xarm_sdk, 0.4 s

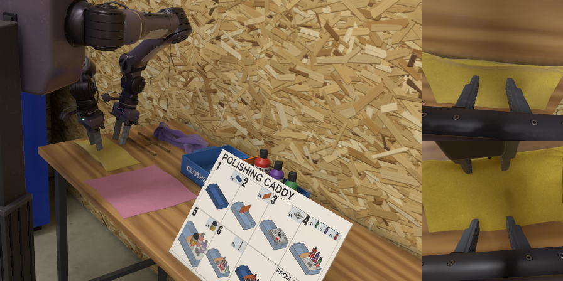R 447 -53 46, -20 12 -97, 51 86 0, 41. L 367 -7 46, 19 -11 -98, 51 86 0, 41. Base. Camera -1146 -996 846, 86 32 -39, 38 -92 8
right.set_servo_cartesian([447.0, -52.5, 46.2, 180.0, -13.3, 149.5])
right.set_gripper_position(319)
left.set_servo_cartesian([366.9, -7.4, 46.3, -179.9, 12.8, 149.5])
left.set_gripper_position(320)
base.move(0.0, 0.0, 0.0)

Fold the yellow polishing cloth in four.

right.set_servo_cartesian([447.3, -52.6, 41.3, 179.9, -13.2, 149.4])
left.set_servo_cartesian([367.1, -7.4, 42.0, -179.9, 12.9, 149.3])
base.move(0.0, -0.1, 0.0)
